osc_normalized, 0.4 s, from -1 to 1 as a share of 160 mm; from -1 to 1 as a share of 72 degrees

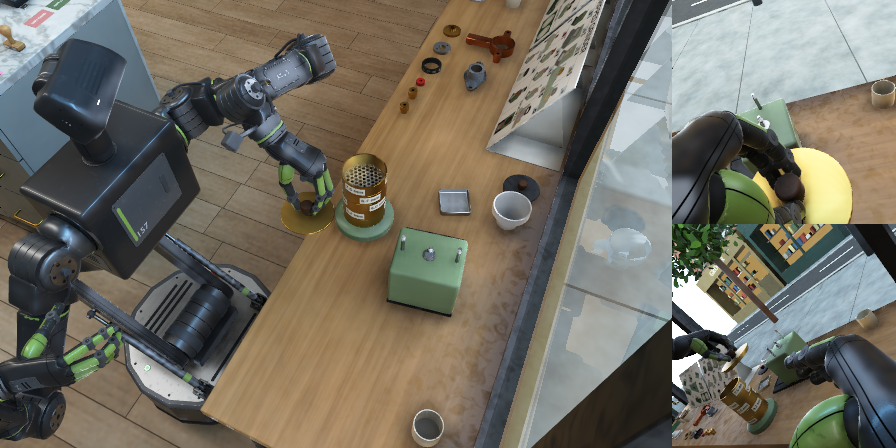R 228 -285 290, -6 99 -13, 100 7 7, 96, tips 15 -12 123, 21 106 124, 4 106 125, -13 107 122, -28 104 102. L 443 75 294, 14 -29 -95, -96 -28 -5, 15, tips 15 -33 124, 24 -63 125, 6 -62 124, -10 -43 56, -22 -42 51. Base. Camera 798 -412 1085, -30 49 -82, 89 46 -5

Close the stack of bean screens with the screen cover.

[-0.003, 0.001, 0.001, 0.000, 0.000, 0.000, -1.00, 0.000, 0.000, 0.000, 0.000, 0.000, 0.000, 0.000, 0.000, 0.000, 0.000, 0.000, 0.000, 0.000, 0.000, 0.000, -0.024, 0.601, 0.000, 0.000, -0.001, 0.099, 1.00, 0.006, 0.008, 0.000, 0.000, 0.000, 0.000, 0.000, 0.000, 0.000, 0.000, 0.000, 0.000, 0.000, 0.000, 0.000, 0.000, 0.000, 0.000]
